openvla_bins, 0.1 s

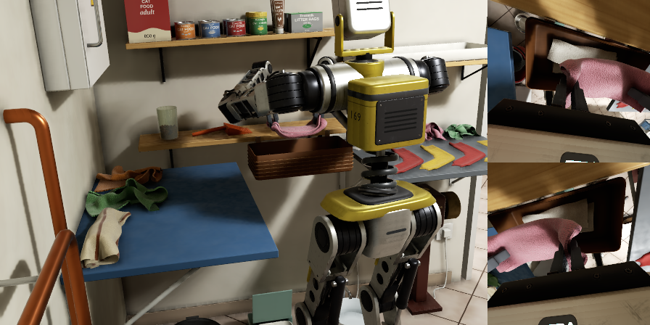R 275 -155 1839, -13 95 28, 98 8 20, 9. L 112 -138 1815, 23 91 33, 96 -27 9, 10. Base. Camera 588, -5 -95 -31

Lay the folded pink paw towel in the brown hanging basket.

131 136 131 128 128 128 12 131 136 132 128 130 130 14 128 128 128
